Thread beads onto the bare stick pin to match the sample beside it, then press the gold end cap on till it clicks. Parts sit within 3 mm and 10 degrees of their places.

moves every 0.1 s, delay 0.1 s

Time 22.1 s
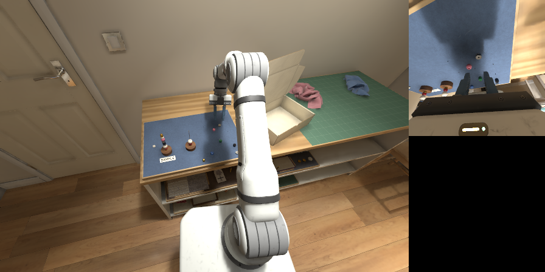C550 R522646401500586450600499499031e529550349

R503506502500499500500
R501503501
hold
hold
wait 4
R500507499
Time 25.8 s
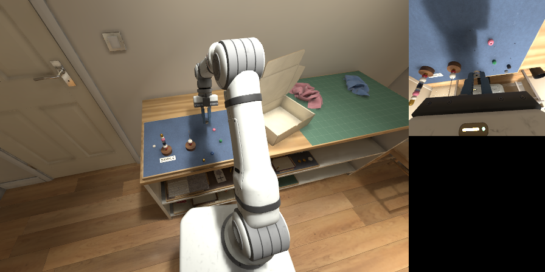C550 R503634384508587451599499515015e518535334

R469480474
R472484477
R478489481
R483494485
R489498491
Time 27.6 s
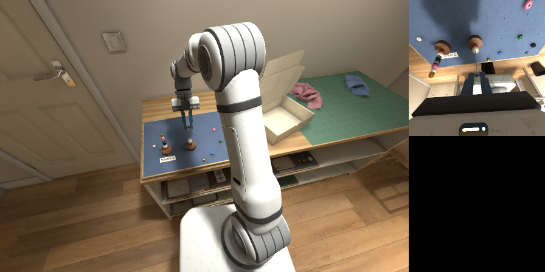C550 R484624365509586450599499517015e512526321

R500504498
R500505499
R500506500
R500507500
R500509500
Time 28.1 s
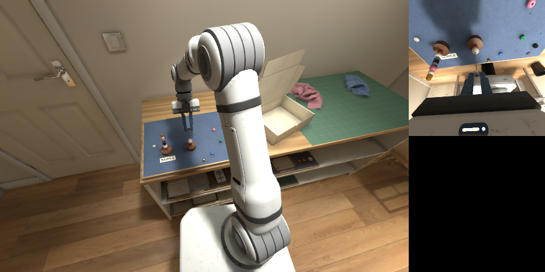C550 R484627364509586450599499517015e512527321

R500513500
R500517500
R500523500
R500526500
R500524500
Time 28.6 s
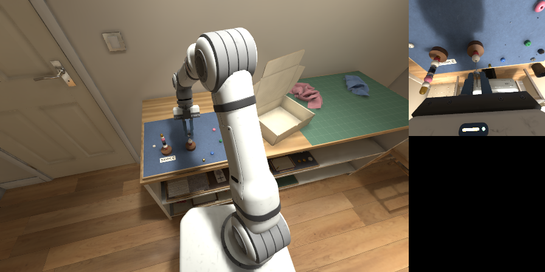C550 R484637364510586450599499517015e510530325

R500519500
R500512500
R500507500
hold
hold
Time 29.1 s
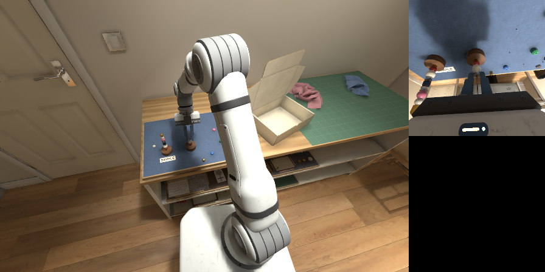C550 R484643364509586450599499517015e509533328

hold
R500500500500500500515
hold
hold
hold
hold
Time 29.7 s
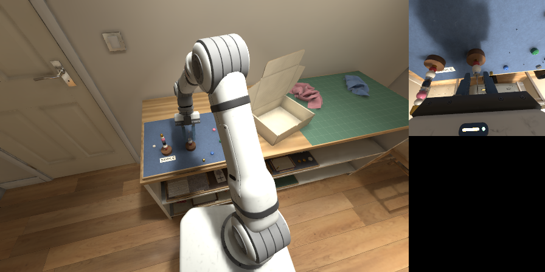C550 R484643364509586450599499517030e509533328

hold
R500497507
R503494515
R514493521
R527493521
R541494513500498500500
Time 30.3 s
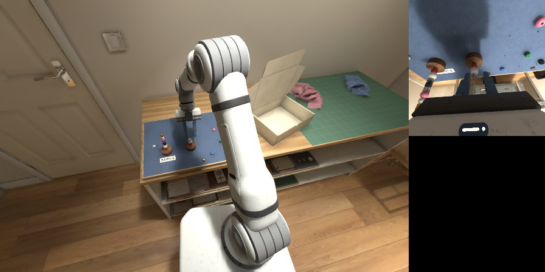C550 R488641371509586450599499517030e512534331

R551497504501496500500
R555500496501495500500
R555502492500494500500
R555504490500493500500
R554505489500494499500
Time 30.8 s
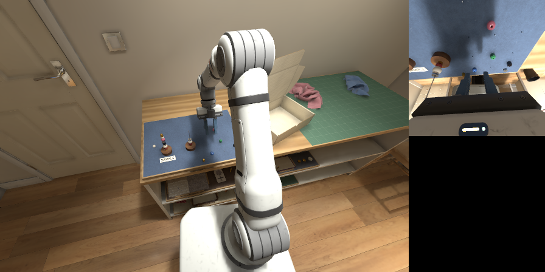C550 R516641371512586451597500525030e524530329

R549506490500495499500
R542507492500495499500
R531509494500496499500
R522510495500497500500
R512509497
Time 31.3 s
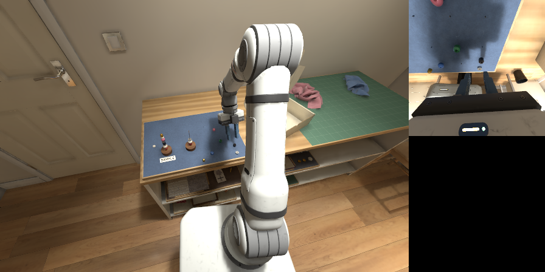C550 R538645367517586453594500533030e533528328

R505507499
hold
R500501500
hold
hold
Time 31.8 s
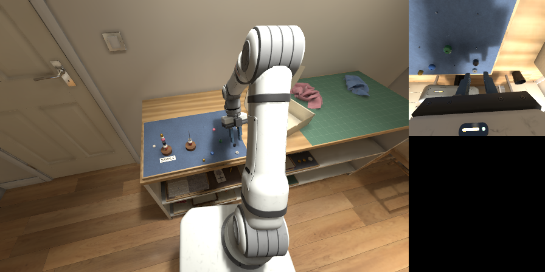C550 R540647366517586453594500534030e533529329

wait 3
R500507499
R500514499
R500517499500500499500
R500517499
R500514499
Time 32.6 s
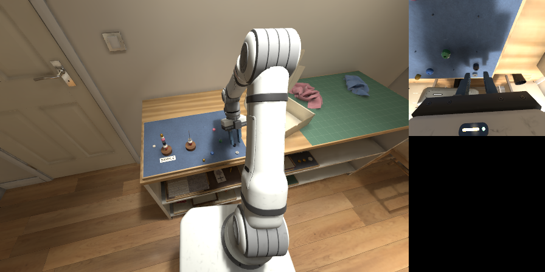C550 R540653366518586453594499534030e533532333

R500511500
R500507500
R500504500
hold
hold
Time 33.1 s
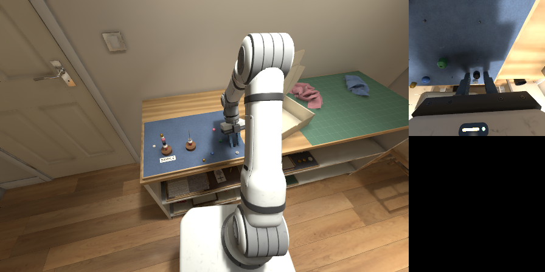C550 R540657366518586453594499534030e533534335

R500500500500500500479
hold
hold
hold
hold
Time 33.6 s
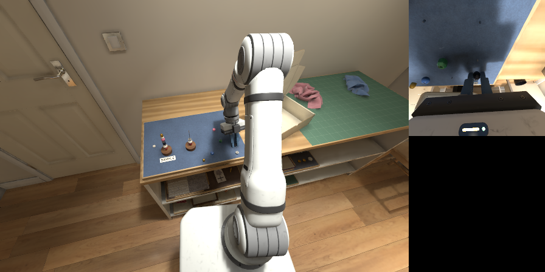C550 R540658366518586453594499534015e533534335

hold
R500500500500500500494
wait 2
R500495499
R499489499
R495482500
R489477501
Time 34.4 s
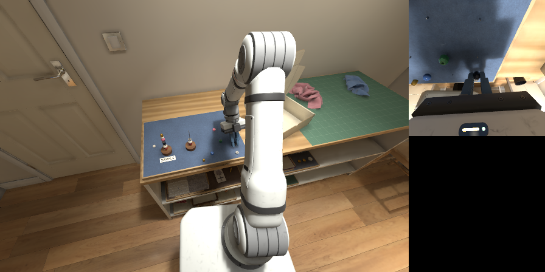C550 R539653366518586453594499534015e532532332

R476474501
R464473501
R457473501
R454472501
R453472501500501501500
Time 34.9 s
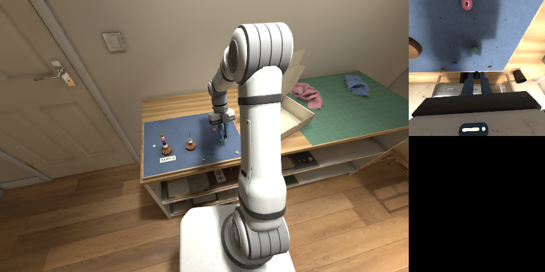C550 R523640367519586453594499534015e526527326

R453473501500503501500
R453475501500504501500
R453476501500504500500
R456479501499504500500
R461484501499503501500
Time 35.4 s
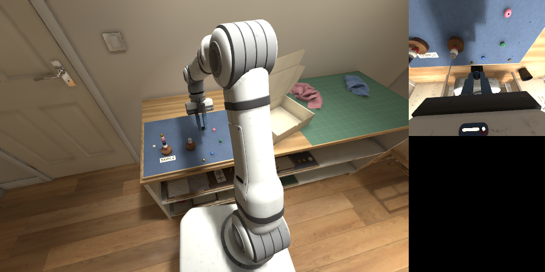C550 R497627367516587453596498529015e517525321

R469490501500502501500
R476494501500502500500
R484498500
R492500500
R497500500
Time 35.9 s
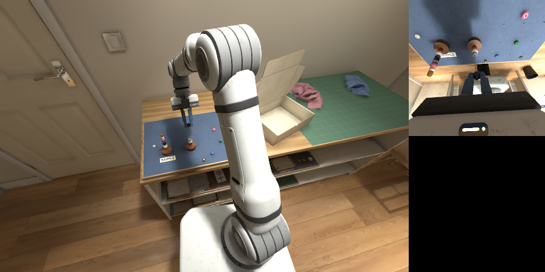C550 R484623368514586452597499526015e511527321

hold
hold
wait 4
R501500496
R502501493
R502501493
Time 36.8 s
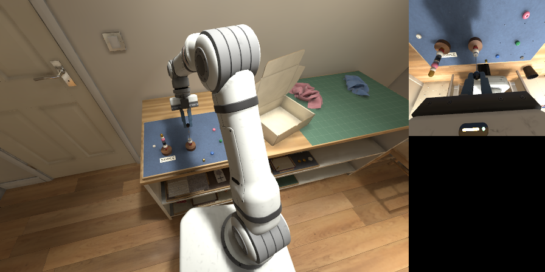C550 R484623367514586452597499526015e511527321

R501502495
R501503497
R501504498
R500505499
R500506500
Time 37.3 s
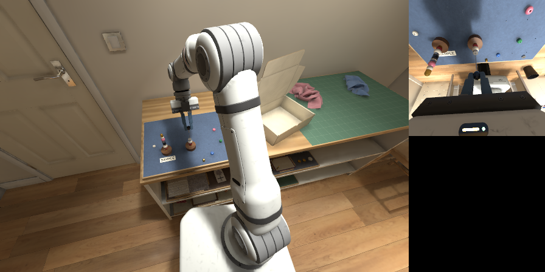C550 R484625365514587452597499526015e511526320

R500509500
R500512500
R500518500
R500523500
R500525500
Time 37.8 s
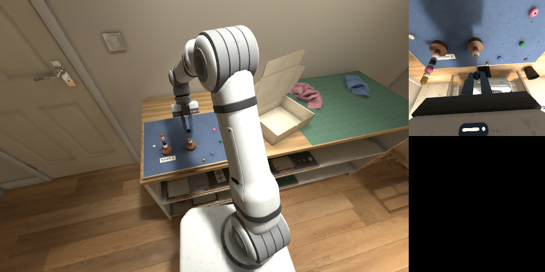C550 R484630365514586452597499526015e510528322

R500524500
R500517500
R500510501
R500504500
hold
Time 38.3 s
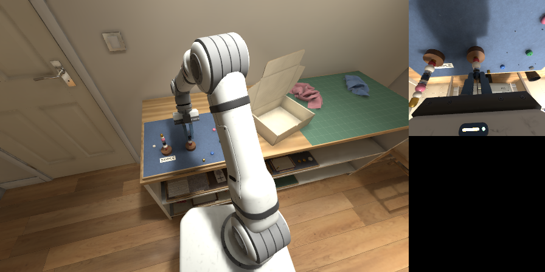C550 R484641365514586452597499526015e508532327

hold
hold
R500500500500500500516
hold
hold
hold
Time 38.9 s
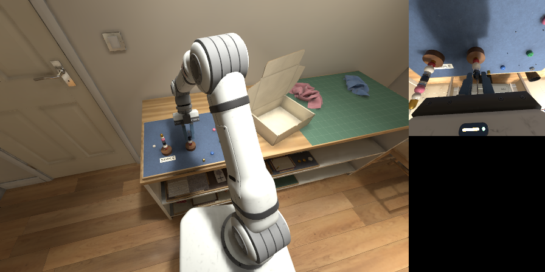C550 R484641365514586452597499526030e508532327

hold
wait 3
R500492503
R499484507
R500474510
R504467513
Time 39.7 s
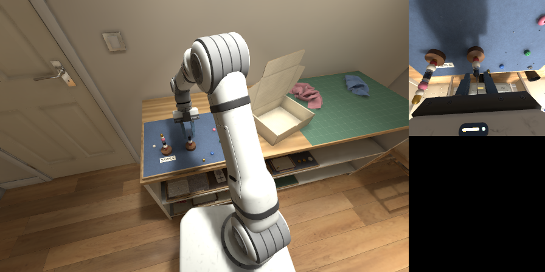C550 R484638366514586452597499526031e508532326

R515463513
R528466509
R540481501
R548498493500500500500
R549511488
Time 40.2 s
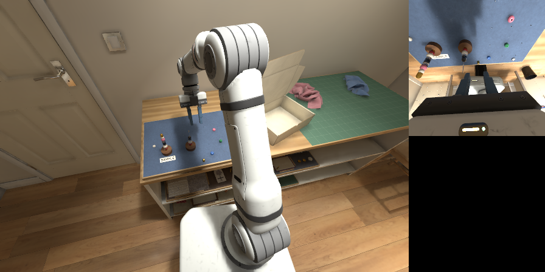C550 R498622371514587452597499526031e518525321

R547518486
R546522485
R545523484
R544524484
R543524484
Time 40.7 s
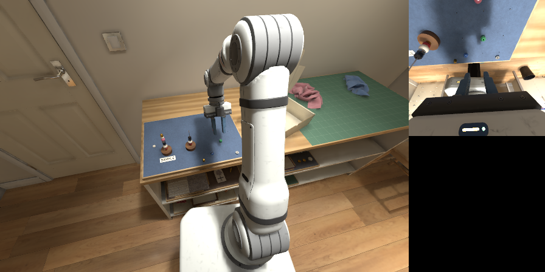C550 R521632364513587452597500526031e526523319

R539524486
R532522488
R523519492
R516516495
R509511497
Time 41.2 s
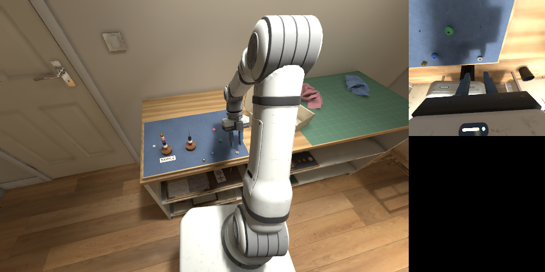C550 R540645356513586452597500526031e535524323

R503507499
R501504500
hold
hold
hold
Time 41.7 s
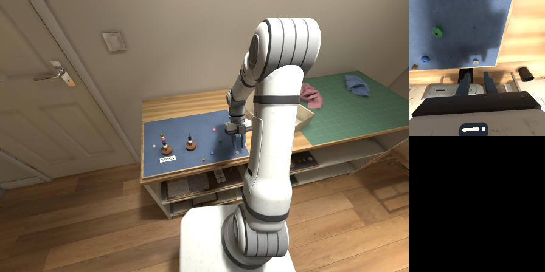C550 R542648356514587452596499526031e535525324

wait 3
R500506499
R500514498
R499518499
R499517499
R500514499
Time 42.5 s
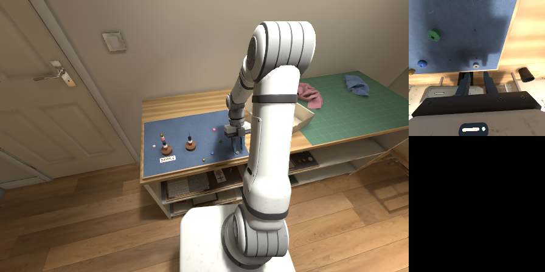C550 R542653355514586452596499526031e535528328

R500510500
R500507500
R500504500
hold
hold
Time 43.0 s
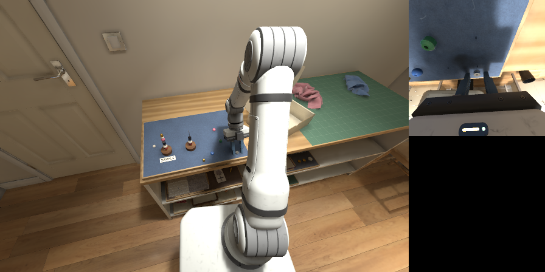C550 R542658355514587452596499526031e535530330

R500500500500501500478
hold
R500500500500500500500
hold
hold
hold
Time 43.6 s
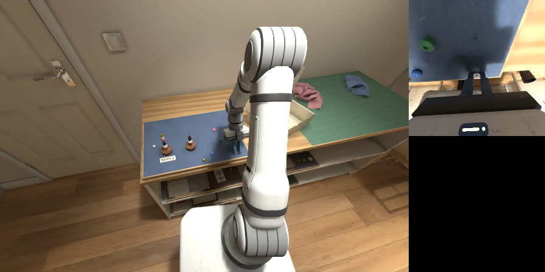C550 R542658355513587452597499526015e535530330

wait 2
R500495500
R500490500
R497483501
R492479502
R480477504
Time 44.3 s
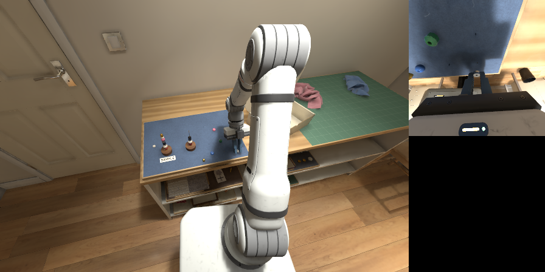C550 R541654355513587452597499526015e535528328

R469476506
R462476508
R460476508
R460477509
R459477509
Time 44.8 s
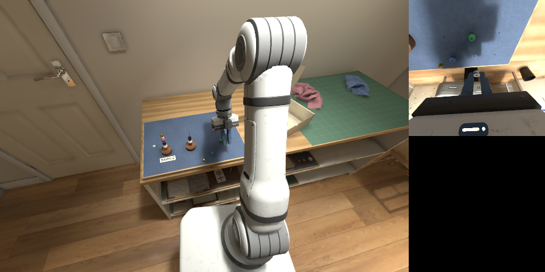C550 R523640359514587452597499526015e526524321

R458477509500502501500
R458478508500504501500
R458479508499504500500
R458480509499504500500
R461484509500503501500
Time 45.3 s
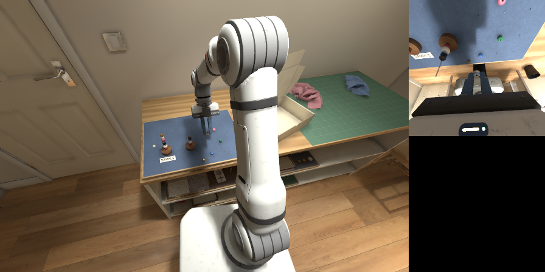C550 R500628364512586451598499521015e517524320

R466488507500503501500
R473492505
R479495504
R487498503500501500500
R493500502
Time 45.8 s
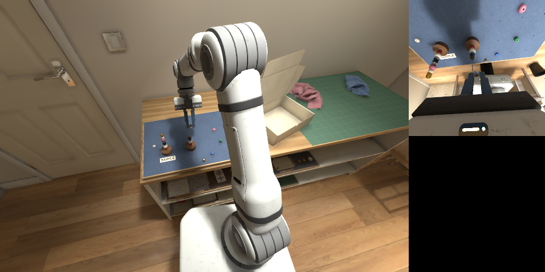C550 R486623367510586451598499518015e513527321

R497500500
hold
hold
hold
hold
hold
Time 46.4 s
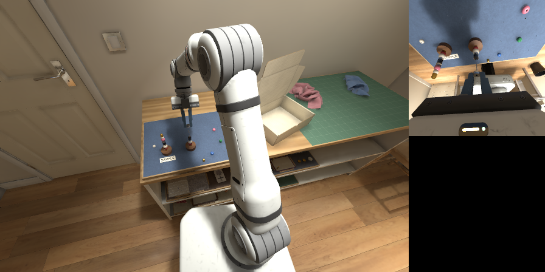C550 R484623368509587451599499517015e512527322

hold
R501500496
R502501493
R502502492
R501503494
R500503497
R500503498
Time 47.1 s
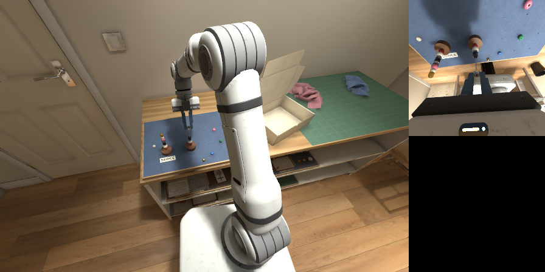C550 R484624365509587451599499517015e512526320

R500505499
R500506500
R500507500
R500509500
R500513500
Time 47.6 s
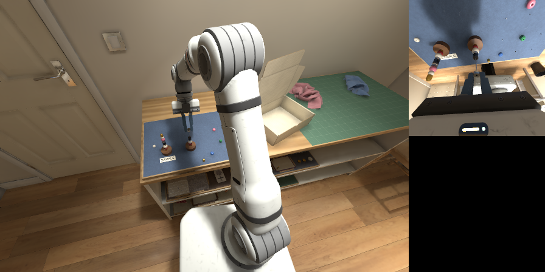C550 R484627365509587451599499517015e512527321

R500516500
R500518500
R501517500
R500512500
R500507500
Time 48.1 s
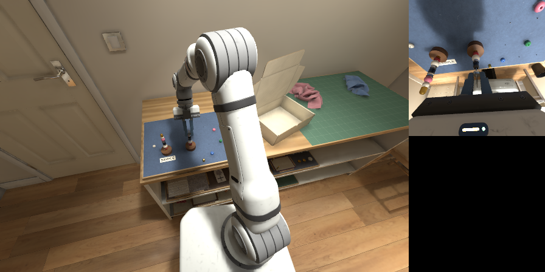C550 R484636364509586450599499517015e510530325

hold
hold
hold
R500500500500500500515
hold
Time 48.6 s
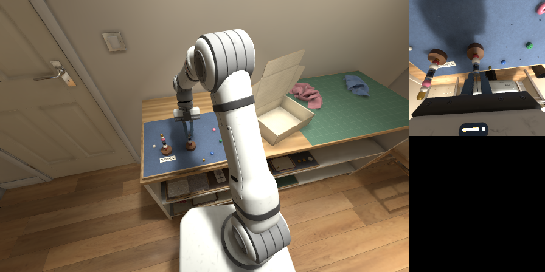C550 R484637365509587451599499517015e510530325

hold
hold
hold
hold
R501496506500500500503
R503494514500501500500
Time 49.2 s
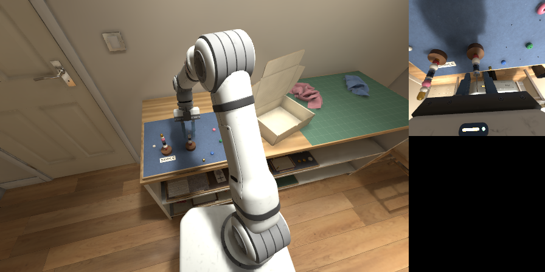C550 R484637365509586451599499517030e510530325

R509495522500502500500
R518497528500503500500
R528501530500503500500
R535507530500503500500
R538511529500504500500
